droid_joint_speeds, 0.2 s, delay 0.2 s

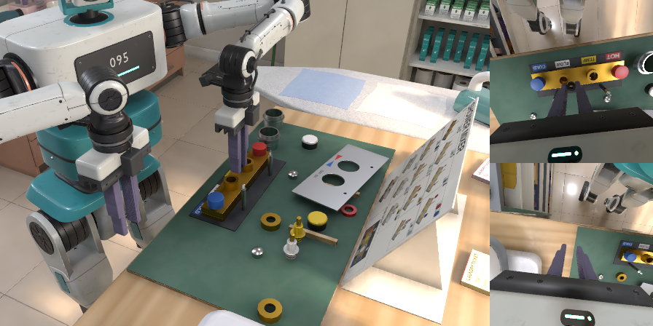R joints 110 52 -94 120 -74 94 -124, 374 -205 172, 0 0 -100, -20 98 0, 26. L joints 104 41 -101 124 98 -83 94, 352 142 97, 0 1 -100, -21 98 1, 20. Torso joints 391. Base. Camera 944 -594 762, -50 65 -57, 79 62 0

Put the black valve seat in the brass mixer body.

[0.00, 0.01, 0.00, 0.00, 0.00, 0.00, -0.01, 0.79, -0.01, -0.02, 0.00, 0.00, -0.01, 0.00, 0.02, 1.00, 0.000, 0.000, 0.000, 0.00]
